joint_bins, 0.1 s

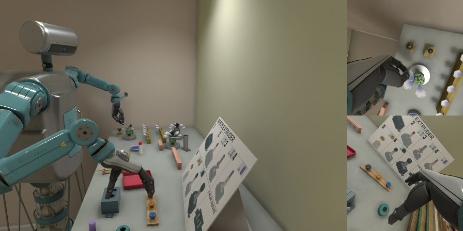R joints -15 56 30 130 56 -78 19, 381 -420 992, 0 0 -100, 100 0 0, 96, tips 15 -12 123, 21 106 124, 4 106 125. L joints 58 108 -71 118 -82 64 -21, 322 476 979, 57 -40 -72, 64 -32 69, 0, tips 22 -57 117, 23 -67 126, 5 -35 77. Torso joints 343. Base. Camera 408 -1007 1356, 17 96 -22, 99 -17 1

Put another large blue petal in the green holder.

128 128 128 128 128 128 128 255 128 128 128 128 128 128 128 128 128 127 127 127 128 127 126 128 0 128 128 128 128 128 128 128 128 128 128 128 128 128
